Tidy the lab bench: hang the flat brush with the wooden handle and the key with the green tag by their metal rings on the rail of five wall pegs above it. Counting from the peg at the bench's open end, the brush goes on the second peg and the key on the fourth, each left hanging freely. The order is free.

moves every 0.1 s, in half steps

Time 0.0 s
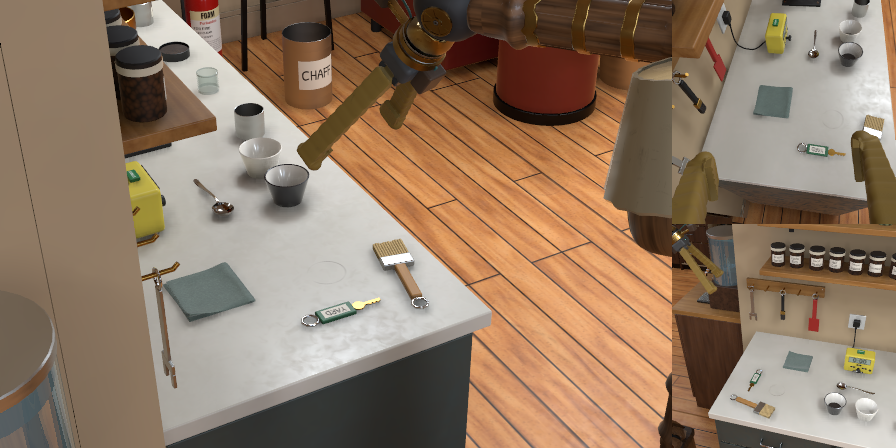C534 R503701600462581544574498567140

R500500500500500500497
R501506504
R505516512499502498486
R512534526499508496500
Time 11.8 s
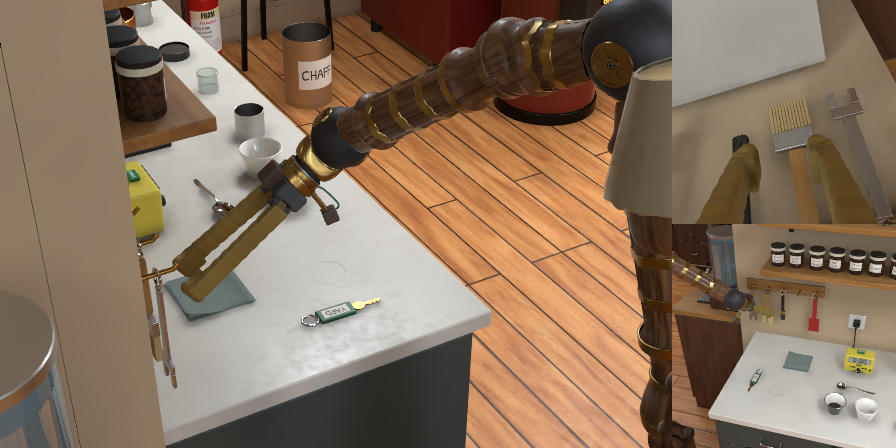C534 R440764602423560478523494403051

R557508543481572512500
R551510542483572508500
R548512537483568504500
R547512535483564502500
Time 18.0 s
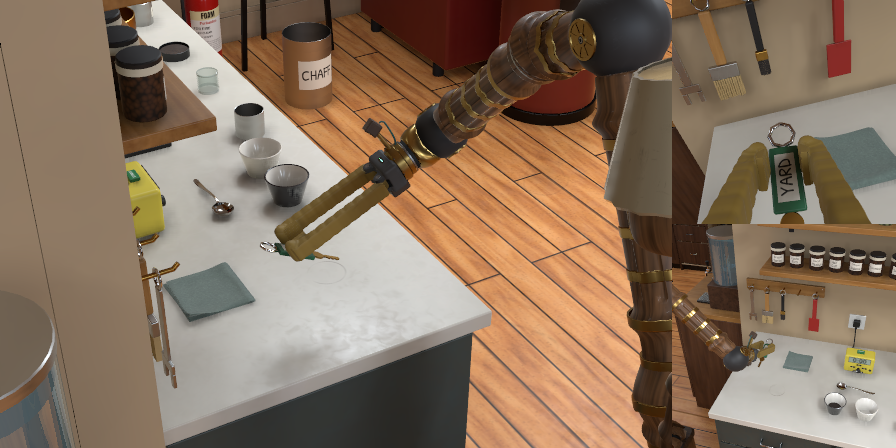C534 R476776643419546465463505593031

R402424511468502562500
R399430508470502563500
R398438505472502563500
R395444500474502562500
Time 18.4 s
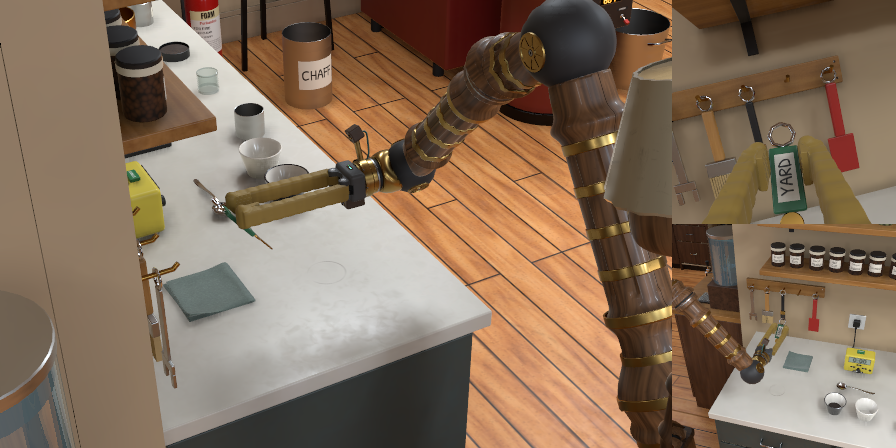C534 R452759646409495460459508591031

R394454494477504560500
R396464488481502557500
R407476483489498545500
R423486477495496530500
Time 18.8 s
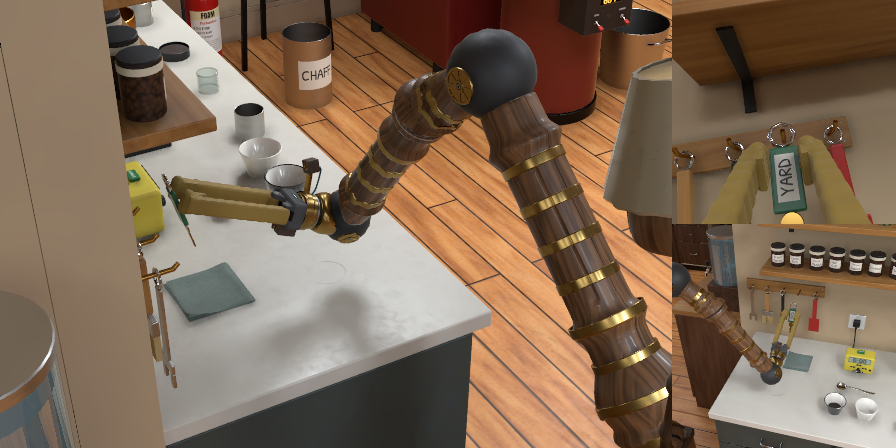C534 R430750643418457462456503590031

R447494481498496516500
R468498486500496508500
R484500492
hold
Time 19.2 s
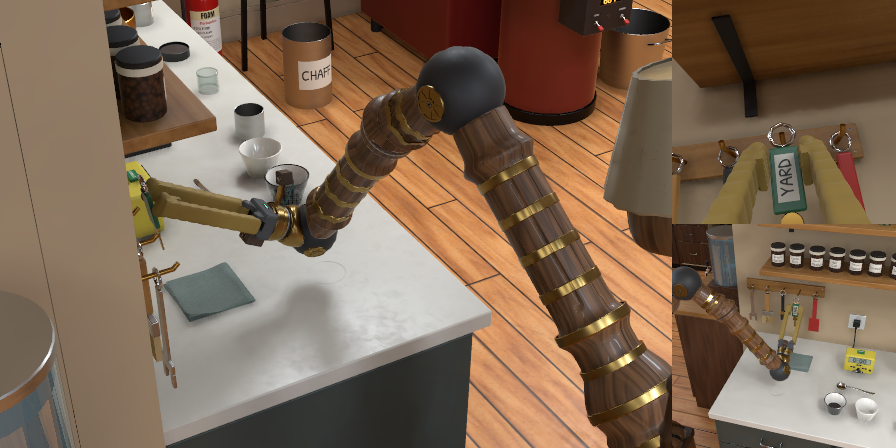C534 R422749640423451459454500589031

R500500500
hold
R500498500
R493492496
R484488490
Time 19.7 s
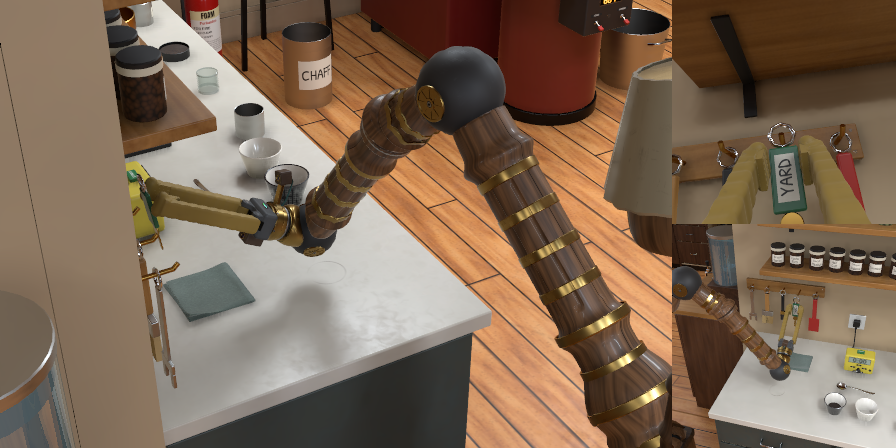C534 R421748640423451459454500589031

R475488483
R468492480
R466500481
R467506483
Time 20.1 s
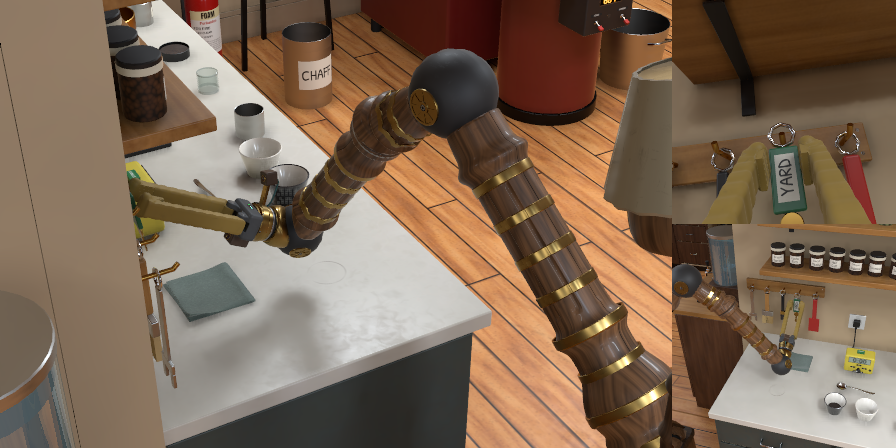C534 R415747636423451459454500589031

R469506482
R471506482
R476508488
R484510492
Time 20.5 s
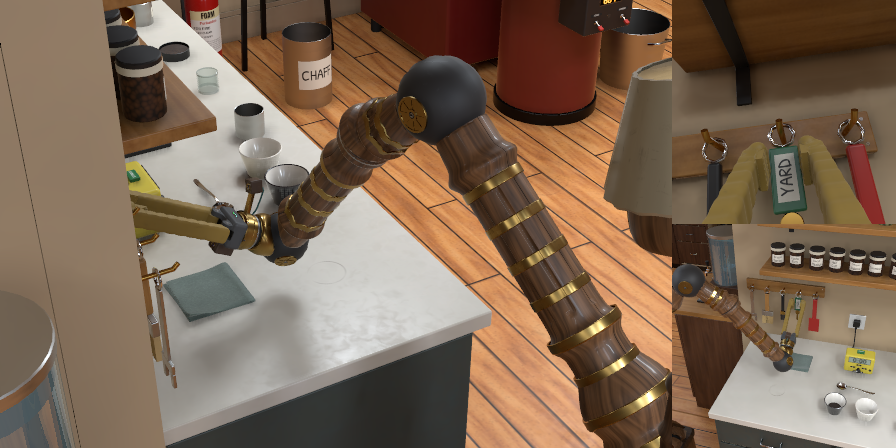C534 R408749633423451459454500589031

R491508494
hold
hold
R500500500500500498500
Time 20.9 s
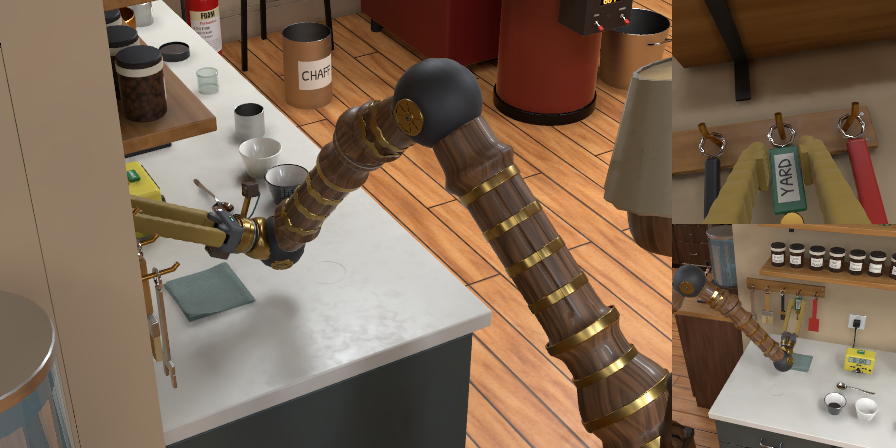C534 R407750632423451460454500589031

hold
R500500500500500500520
hold
hold
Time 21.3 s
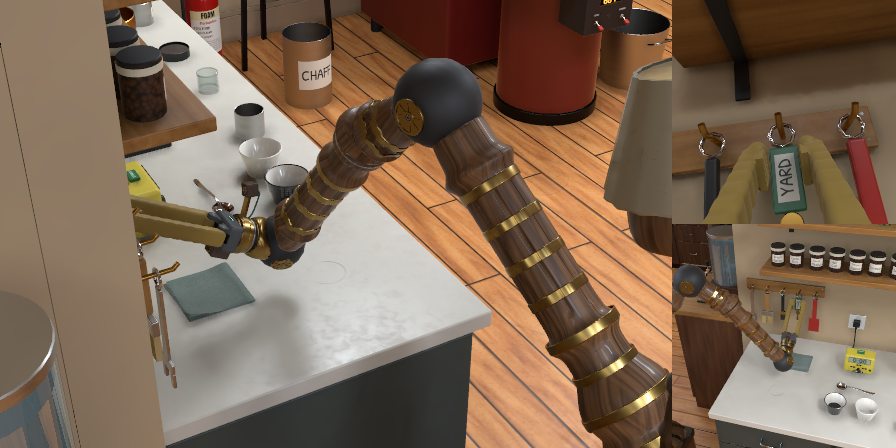C534 R407750632423451460454500589031

hold
hold
hold
hold
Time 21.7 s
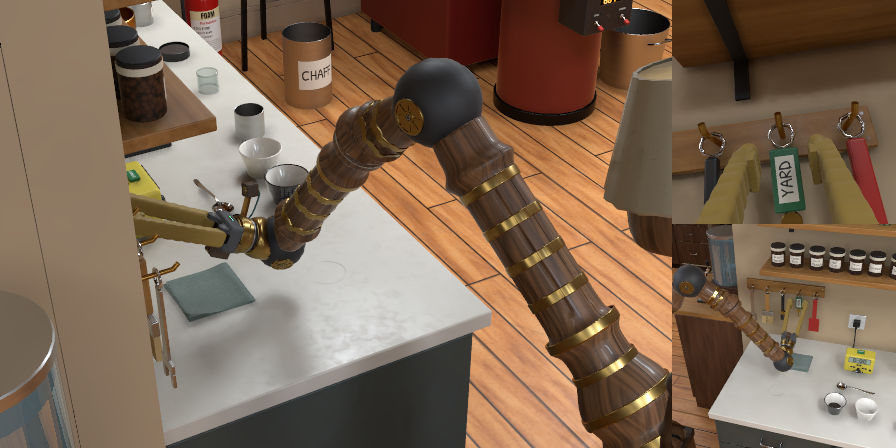C534 R407750632423451460454500589051

hold
R502500500
R511500505
R524500512
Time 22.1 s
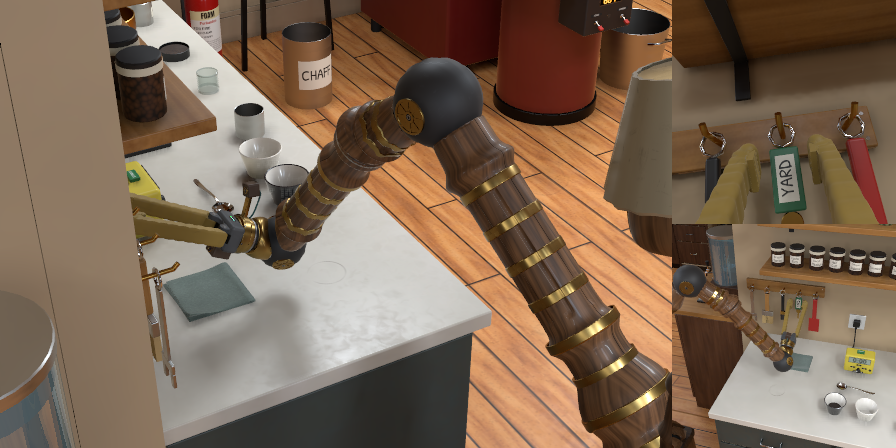C534 R408750632423451460454500589051

R544498523
R563498535
R580498543
R586498544
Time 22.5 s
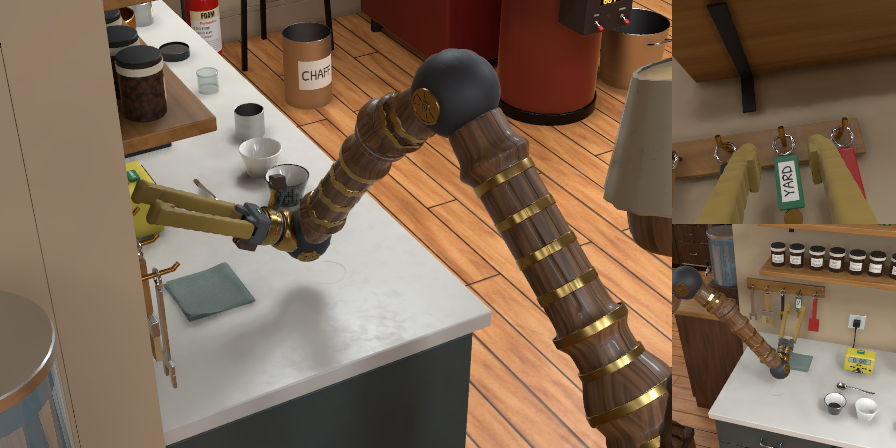C534 R421750639422451460454500589051

R580498543
R571500538
R551500527
R531500516
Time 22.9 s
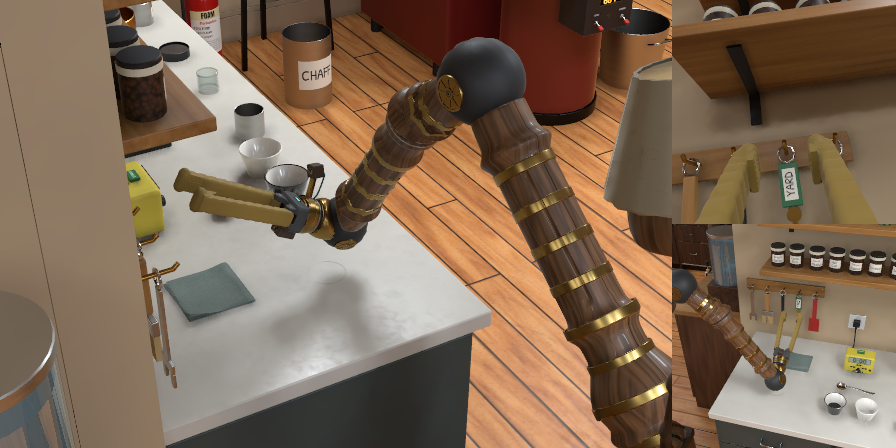C534 R436750647422451460454500589051

R515498508
hold
hold
hold
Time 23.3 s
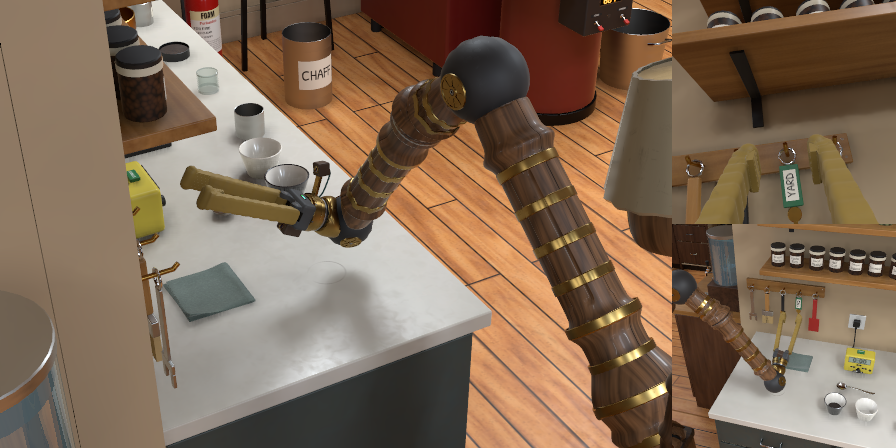C534 R438750648423451460454500589051

hold
R500500500
hold
hold
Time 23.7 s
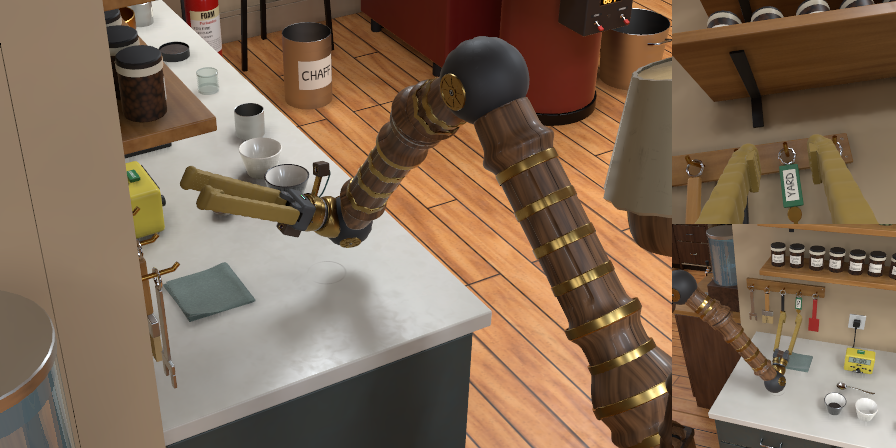C534 R438750648423451460454500589051

hold
hold
hold
hold
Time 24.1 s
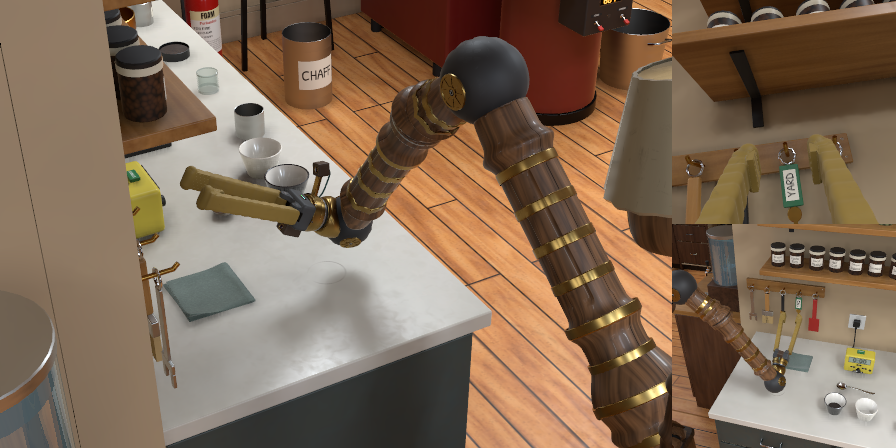C534 R438750648423451460454500589051

done
